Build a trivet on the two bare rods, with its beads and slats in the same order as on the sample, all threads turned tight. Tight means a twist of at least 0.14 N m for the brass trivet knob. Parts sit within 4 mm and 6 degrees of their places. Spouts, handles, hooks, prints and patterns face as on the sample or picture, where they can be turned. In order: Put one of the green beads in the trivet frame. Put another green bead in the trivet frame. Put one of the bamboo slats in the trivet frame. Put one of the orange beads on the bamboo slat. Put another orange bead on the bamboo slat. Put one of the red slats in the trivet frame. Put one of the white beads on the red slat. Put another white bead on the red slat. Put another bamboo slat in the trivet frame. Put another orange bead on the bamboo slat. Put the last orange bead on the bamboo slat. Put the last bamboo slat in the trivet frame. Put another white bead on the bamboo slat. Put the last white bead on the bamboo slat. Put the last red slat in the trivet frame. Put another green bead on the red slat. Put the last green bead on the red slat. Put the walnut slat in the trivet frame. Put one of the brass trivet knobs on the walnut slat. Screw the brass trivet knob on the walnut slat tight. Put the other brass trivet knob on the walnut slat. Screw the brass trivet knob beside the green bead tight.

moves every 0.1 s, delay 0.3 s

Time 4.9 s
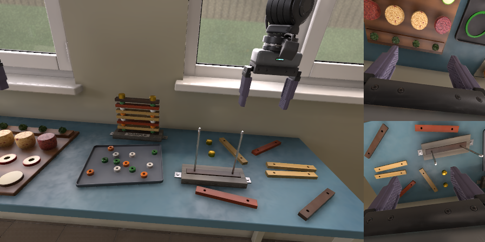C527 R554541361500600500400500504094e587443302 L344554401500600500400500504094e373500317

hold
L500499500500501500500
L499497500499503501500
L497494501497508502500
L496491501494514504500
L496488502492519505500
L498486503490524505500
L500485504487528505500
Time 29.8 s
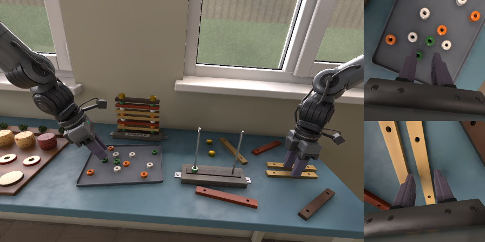C527 R598601371500600500501500400036e649478355 L443595374541590517539500408030e390468331

hold
hold
L501504500
L501509500
L501509500
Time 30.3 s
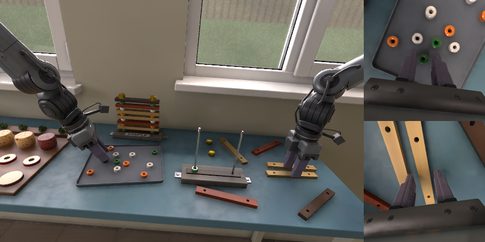C527 R598601371500600500501500400036e649478355 L443600377541590517539500408030e392471334

L500506500
L499503500
hold
L500500500
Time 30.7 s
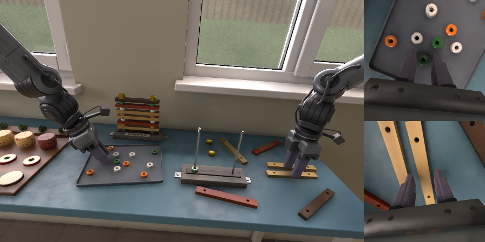C527 R598601371500600500501500400036e649478355 L443602377540590517539500408030e393474335

L501500500500500500470
hold
L500500500
hold
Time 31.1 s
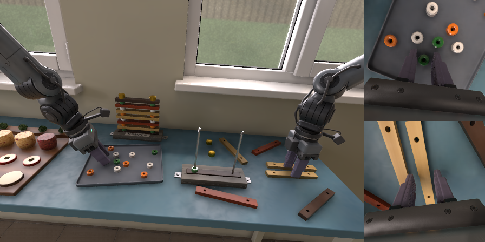C527 R598601371500600500501500400036e649478355 L443603377541590517539500408030e393474336

hold
hold
hold
hold
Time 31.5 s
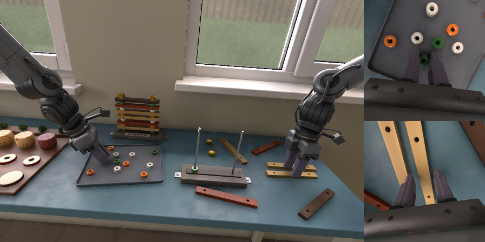C527 R598601371500600500501500400036e649478355 L443603377541590517539500408020e394474336

L503489499
L509477499
L521470499
L534467498500500499500
L541468497
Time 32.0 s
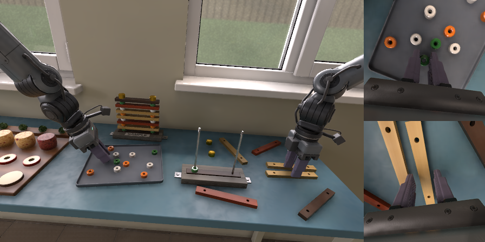C527 R598601371500600500501500400036e649478355 L444600377540590517539500408019e393473335

L543470497500500499500
L543471496
L543471496500500499500
L543471497e504500512
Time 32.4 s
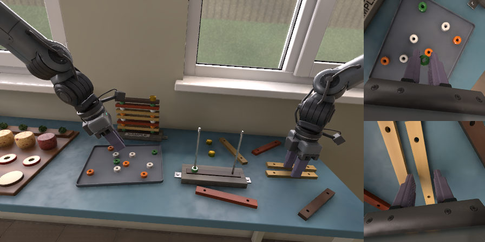C527 R598601371500600500501500400036e649478355 L459586375541590517539500408019e390467333

L543472497500500499500e506502516
L544471497
L544471496500501499500
L544473496
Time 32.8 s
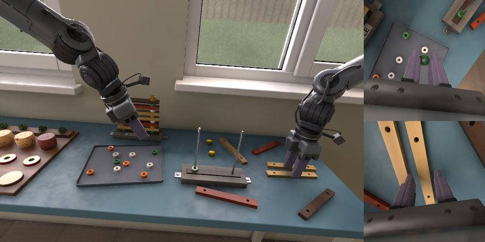C527 R598601371500600500501500400036e649478355 L478573373542589517539499408019e391467336

L545476496500500499500
L548480496
L550484496499500499500e531515541
L551489496
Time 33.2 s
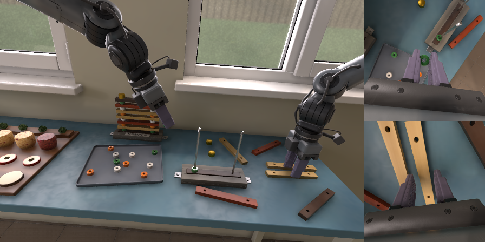C527 R598601371500600500501500400036e649478355 L497561370543589517538499408019e396470344

L551494496500500499500
L552498495
L551500495500500499500
L549502496
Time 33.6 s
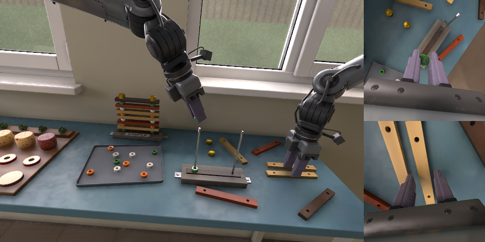C527 R598601371500600500501500400036e649478355 L519555368544588517539498408019e410477361

L543505496500500499500
L531508497
L517510499
L507508499
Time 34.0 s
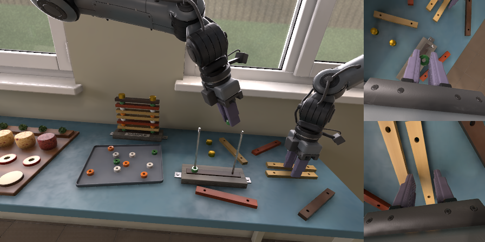C527 R598601371500600500501500400036e649478355 L541555365545587517539498408019e432486372

L502505500
L500504500
L499504500
L499503500
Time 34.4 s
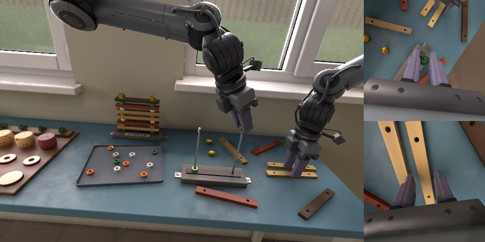C527 R598601371500600500501500400036e649478355 L548559364546587517539497408019e442490374

L499503500
hold
hold
hold
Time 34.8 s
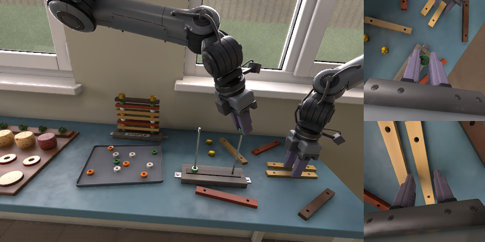C527 R598601371500600500501500400036e649478355 L548560364546587517539497408019e441491373

L500504500
L500509500
L500515500500500502500
L501520500500500504500
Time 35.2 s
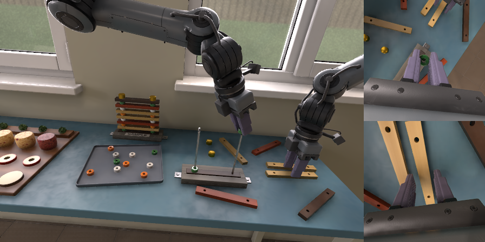C527 R598601371500600500501500400036e649478355 L548561364546587517539497408019e441491373

L501527500500500504500
L500534500500500503500e509508497
L500539499500500502500
L500541500
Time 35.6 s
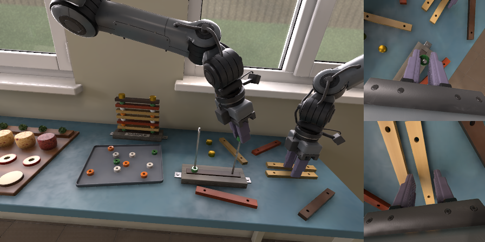C527 R598601371500600500501500400036e649478355 L548569364543589517539499408019e443493372

R500504500 L500539500
R500507499 L499535500
R500508499 L499527500
R500508500 L500519499
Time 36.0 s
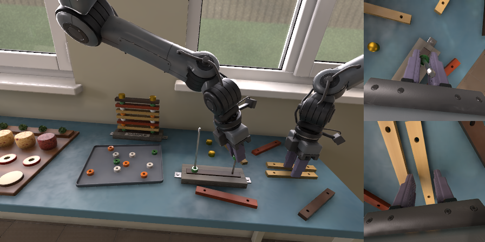C527 R598601371500600500501500400036e649478355 L548586364540590517539500408019e447498370

R499507501 L500512500
R500505500 L500507500
R500502500
L500501500
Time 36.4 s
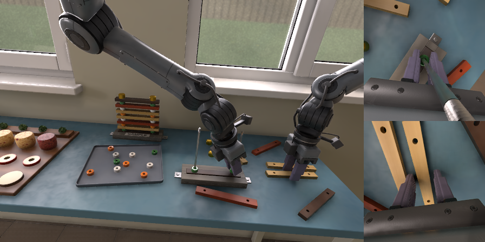C527 R598605370500600500501500400036e648480355 L548597364540590517539500408019e449502367

R500500500500500500464 L500500500500500500511
hold
L500500500
hold
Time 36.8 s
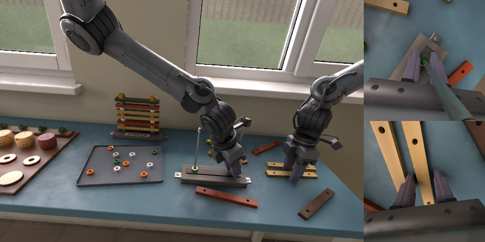C527 R598606371500600500501500400036e647481355 L548598364540590517539500408019e450502367

hold
hold
hold
hold
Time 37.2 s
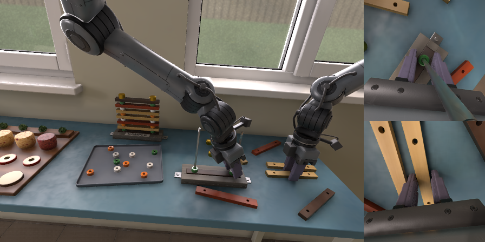C527 R598606370500600500501500400022e647481355 L548598364540590517539500408030e450502367

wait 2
L500487500
L500472500
L500458501
R499498500 L500449501
R497488500 L500446500
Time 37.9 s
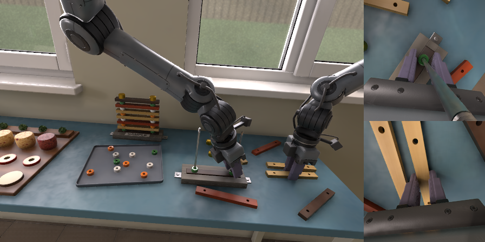C527 R598606370500600500501500400021e647481355 L548596364540590517539500408030e449502367

R493477500 L500447500
R484468500 L499451501
R473463499499501500500e494488513 L494458500
R466463498e487489518 L478470499
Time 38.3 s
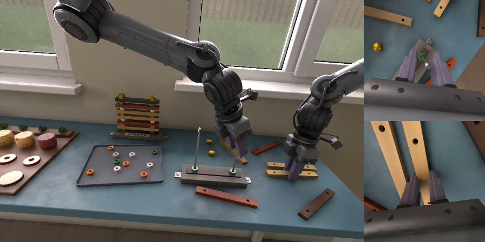C527 R597604370500600500501500400021e648480355 L548575364541590517539500408030e445496371

R464464498499501499500 L461482498
R463465498499501500500 L450492497
R463465498499501500500 L446499496
R464464498 L447505496
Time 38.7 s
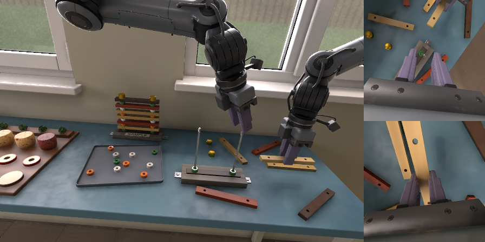C527 R587588370500600500500500400021e647475359 L544557364541590517539500408030e442489375

R463464498499501500500e471489523 L447510496
R463466498e465482526 L448515496
R461469498498501500500e456470530 L449518497
R458473497e451468528 L450521497
